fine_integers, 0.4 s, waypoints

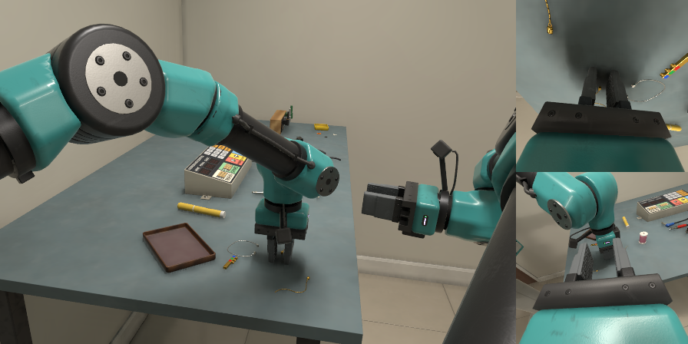R 738 -248 158, 11 99 0, 99 -11 0, 34. L 750 -93 12, 1 -1 -100, -5 100 -1, 19. Camera 59 -226 437, 91 24 -34, 27 -96 4
73787,-24799,15768,-12864,-11503,-12868,3448,75036,-9296,1237,-794,31310,-156,1896

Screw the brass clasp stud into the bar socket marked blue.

73761,-24857,15792,-12920,-11544,-12842,3448,75045,-9291,1232,-709,31399,-83,0
